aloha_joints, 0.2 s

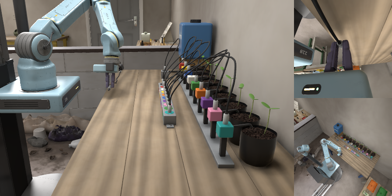R joints -62 54 -67 141 -101 -41 -132, 370 10 58, -3 -28 -96, 99 -11 0, 11. Torso joints 494. Base. Camera 529 -1087 359, 0 95 -31, 100 0 -1
[-1.081, 0.946, -1.169, 2.468, -1.770, -0.712, -2.308, 0.15, 0.494, 0.000, 0.000, 0.000]

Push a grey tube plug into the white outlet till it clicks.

[-0.933, 0.820, -1.136, 2.435, -1.725, -0.824, -2.287, 0.01, 0.494, 0.000, 0.000, 0.000]
